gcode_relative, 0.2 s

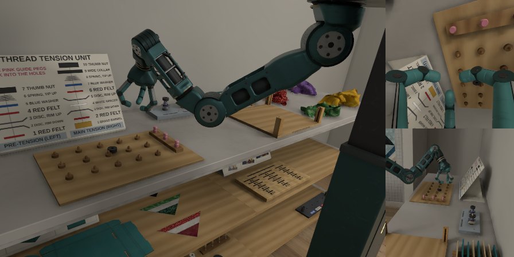R 541 276 125, 18 10 -98, -73 68 -6, 37, tips 0 -27 136, 23 13 136, -23 13 136. Base. Camera -267 725 431, 69 -62 -37, -63 -77 9

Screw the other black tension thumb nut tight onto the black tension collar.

G91 G1 X-20.5 Y41.2 Z0.1 A1.7 B-0.5 C-0.9 S37.3
